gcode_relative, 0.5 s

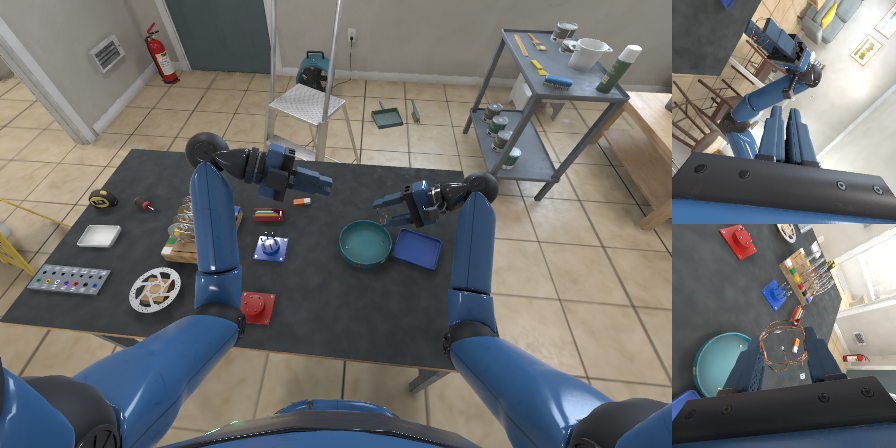R 569 -97 1057, 9 85 -52, 40 44 80, 46. L 519 40 1205, 0 -94 -34, 43 -31 85, 8. Base. Camera 104 3 1642, 59 2 -81, 4 -100 0

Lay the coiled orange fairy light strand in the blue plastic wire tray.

T1 G91 G1 X19.5 Y-43.6 Z-51.2 A-19.9 B-1.5 C-1.8 S45.7
T2 G91 G1 X0.0 Y0.0 Z0.0 A0.0 B0.0 C0.0 S9.0
